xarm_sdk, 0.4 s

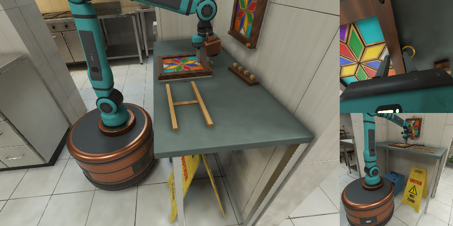R 627 -106 896, 0 0 -100, 100 -1 0, 37. Camera 396 -921 1232, 4 78 -63, 99 -10 -6
arm.set_servo_cartesian([626.9, -105.8, 895.6, 179.9, -0.1, 89.3])
arm.set_gripper_position(285)

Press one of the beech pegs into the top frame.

arm.set_servo_cartesian([627.0, -106.9, 911.3, 180.0, -0.1, 89.0])
